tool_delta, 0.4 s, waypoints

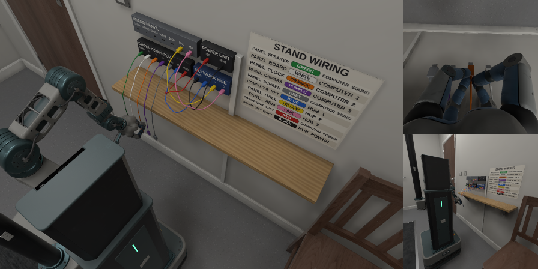R -323 1102 878, 32 81 48, -27 -41 87, 9, tips 0 -14 157, 21 0 125, 0 14 160, -13 0 159. Base. Camera 1693, 0 80 61, 100 0 0

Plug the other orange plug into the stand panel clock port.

R502499492500500500491t500501500i500500500m500492497r509500496 B500500500
